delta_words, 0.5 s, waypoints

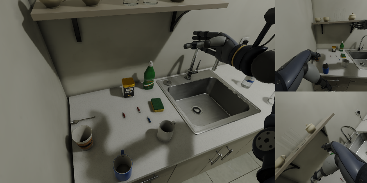R 185 199 466, -86 18 47, 49 4 87, 96, tips 15 -12 123, 21 106 124, 4 106 125, -13 107 122, -28 104 102. L 50 328 -14, 31 77 56, 65 25 -71, 96, tips 15 12 123, 21 -106 124, 4 -106 125, -13 -107 122, -28 -104 102. Camera 731, 3 68 73, 100 -4 0

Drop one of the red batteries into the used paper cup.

R down 20 L down 19
